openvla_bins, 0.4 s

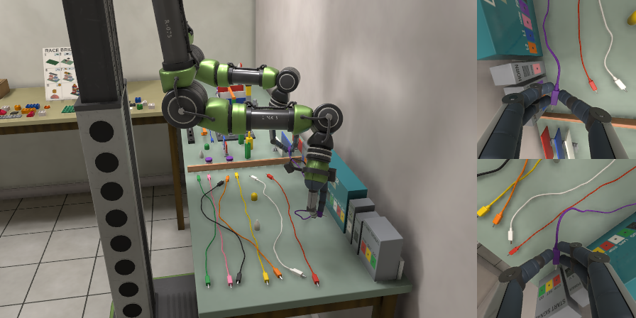R 199 132 1087, 6 85 53, 39 -51 77, 6, tips 0 -12 145, 12 10 147, -12 10 147. L 171 -40 1439, 34 88 34, -93 27 25, 6, tips 0 10 145, 12 -12 147, -12 -15 147. Base. Camera 1508, -2 -90 -44

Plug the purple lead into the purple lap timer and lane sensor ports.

121 117 147 135 118 117 0 128 128 128 128 128 128 128 128 128 135 125 130 145 179 151 0 128 128 128 128 128 128 128 128 128 128 128 128
